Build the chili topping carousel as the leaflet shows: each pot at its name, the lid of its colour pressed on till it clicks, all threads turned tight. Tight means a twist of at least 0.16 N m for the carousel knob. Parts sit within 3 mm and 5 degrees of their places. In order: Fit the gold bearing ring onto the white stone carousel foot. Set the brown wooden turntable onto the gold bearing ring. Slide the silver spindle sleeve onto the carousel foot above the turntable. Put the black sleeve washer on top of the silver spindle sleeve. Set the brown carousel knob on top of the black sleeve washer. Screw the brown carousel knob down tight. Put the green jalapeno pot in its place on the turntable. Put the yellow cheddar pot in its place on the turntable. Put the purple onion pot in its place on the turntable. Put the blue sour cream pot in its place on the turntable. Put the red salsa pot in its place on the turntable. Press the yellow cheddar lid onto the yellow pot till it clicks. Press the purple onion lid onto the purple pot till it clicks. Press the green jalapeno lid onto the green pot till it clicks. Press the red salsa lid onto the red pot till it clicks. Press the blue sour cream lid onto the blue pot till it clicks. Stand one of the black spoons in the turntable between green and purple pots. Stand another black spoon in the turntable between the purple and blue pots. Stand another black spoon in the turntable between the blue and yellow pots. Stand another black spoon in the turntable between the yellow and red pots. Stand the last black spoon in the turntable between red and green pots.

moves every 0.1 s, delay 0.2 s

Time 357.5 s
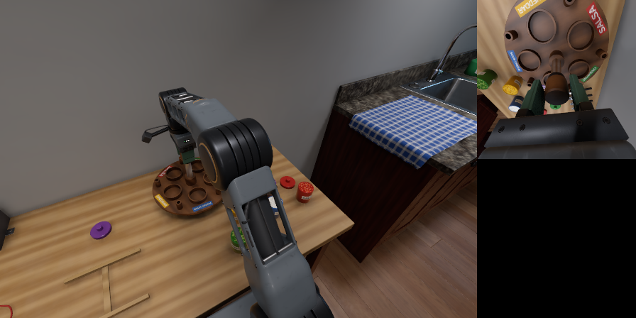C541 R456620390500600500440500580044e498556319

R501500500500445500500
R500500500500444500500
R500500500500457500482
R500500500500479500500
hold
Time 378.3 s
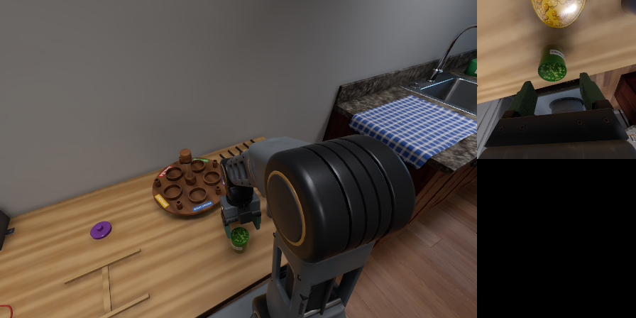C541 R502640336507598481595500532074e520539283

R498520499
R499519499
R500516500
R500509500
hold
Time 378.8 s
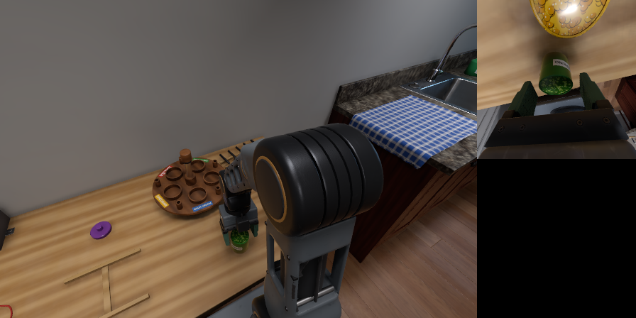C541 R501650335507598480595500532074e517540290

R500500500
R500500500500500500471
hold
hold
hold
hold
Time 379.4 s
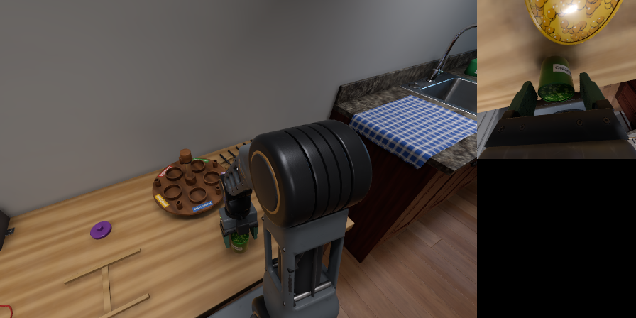C541 R501652335507598480595500532074e517540292

hold
hold
hold
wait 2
R500489501
R499476503500502500500
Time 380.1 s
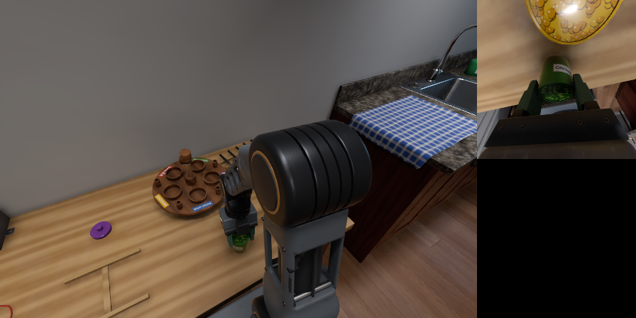C541 R501652335507598480595500532054e517540292

R494464512500510500500
R487456524499519500500
R483455537499525500500
R482459544499529500500
R482466551499531500500
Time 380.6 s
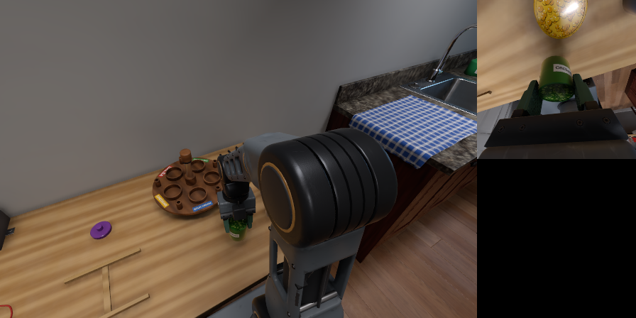C541 R498638340504598479598500518054e519539287

R483473556500531500500
R483481560501531500500
R483488561501531500500
R480496562501532500500
R476503560501532500500
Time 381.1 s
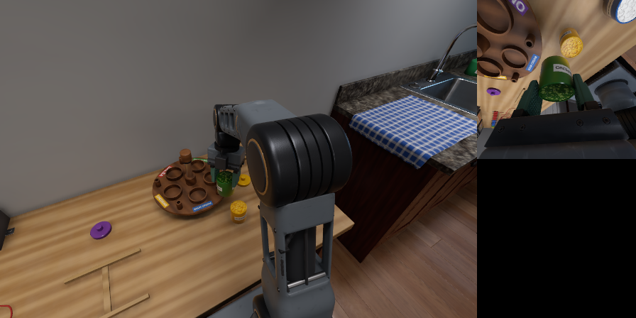C541 R489621368492598480593500463054e515543302

R470509557501530500500
R464515551501529500500
R459519542501526500500
R458520534501523500500
R464517523501518500500
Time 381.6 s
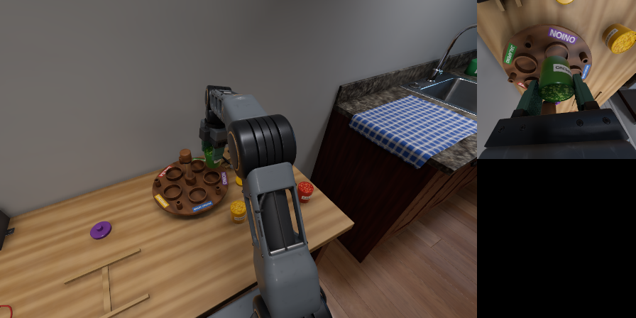C541 R474622398483598487558499418054e507559326

R475512513501512501500
R487506506501506501500
hold
hold
hold
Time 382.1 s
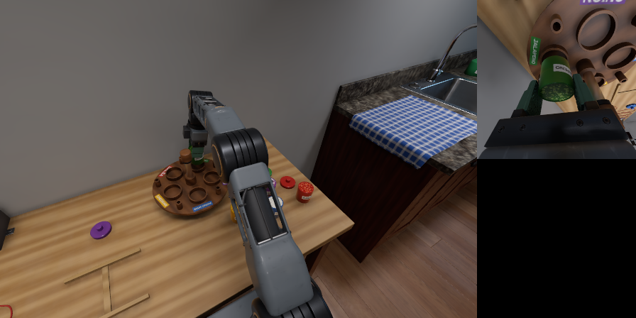C541 R459630409480598493532500405054e500571335

R499506499
R499513499
R499515499
R500513500
R500513500
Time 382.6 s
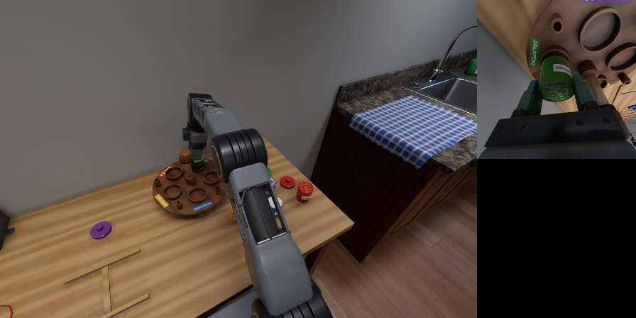C541 R458633409480598494532500405054e499572335

R500512499
R500507499
hold
hold
R500501500500500500516
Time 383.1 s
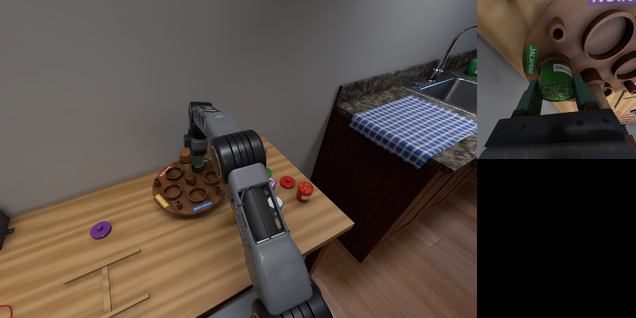C541 R458639409480598494532500405054e499573336

hold
hold
hold
hold
hold
hold
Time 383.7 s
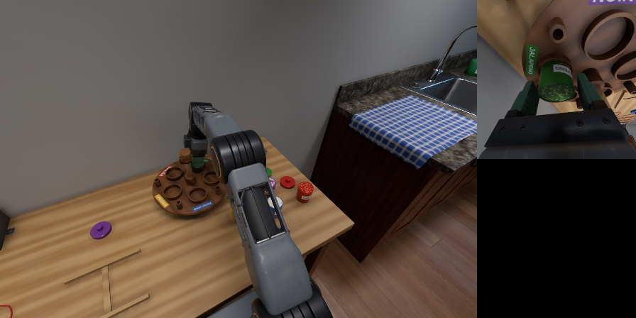C541 R458639409480598494532500405070e499573336

hold
R500490500
R501480500
R507476498
R515478495500501500505
R528485486499502500500
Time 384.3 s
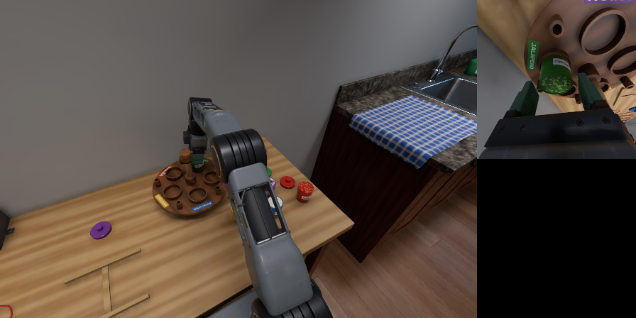C541 R458634409480598494532501405070e499572335

R538491476499503500500
R540494464500503499500
R537496456501504498500
R534500452501505496500
R534505452501505494500
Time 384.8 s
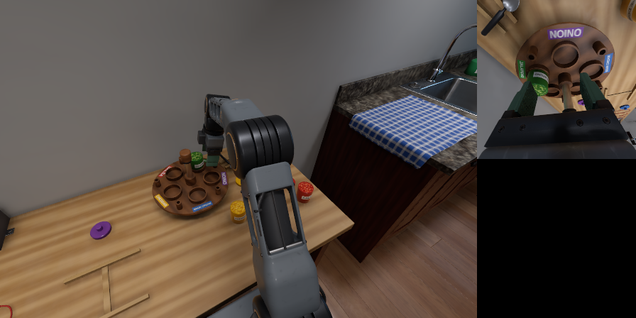C541 R475628397480598495528500404075e508557324

R534512454501505492500
R534518455501505491500
R530522458501504492500
R524523462501504492500
R516520471500503493500
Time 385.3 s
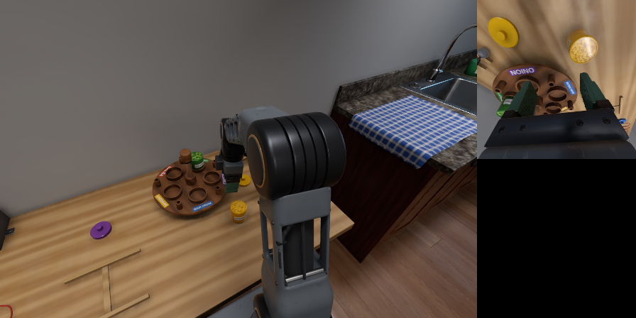C541 R493634372492600499519501402075e516544303

R509514481500501496500
R505507491500500498500
R502502497
hold
hold
